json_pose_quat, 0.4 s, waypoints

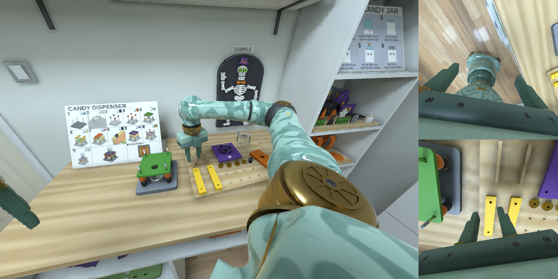R 432 -439 107, 0 1 -100, -44 -90 -1, 35. L 412 18 285, 0 0 -100, 0 -100 0, 110. Base. Head -60 32. Camera 144 -78 478, 43 -73 -53, -86 -51 0
{"right": {"position": [0.432, -0.439, 0.107], "rotation": [0.007, -0.974, 0.228, 0.001], "gripper": 0.035}, "left": {"position": [0.412, 0.018, 0.285], "rotation": [0.000, -1.000, 0.000, 0.001], "gripper": 0.110}, "base": [0.000, 0.000, 0.000], "head": [-1.039, 0.555]}

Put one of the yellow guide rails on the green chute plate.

{"right": {"position": [0.390, -0.413, 0.087], "rotation": [0.006, -0.937, 0.350, 0.005]}, "left": {"rotation": [0.000, -1.000, 0.000, 0.000]}}
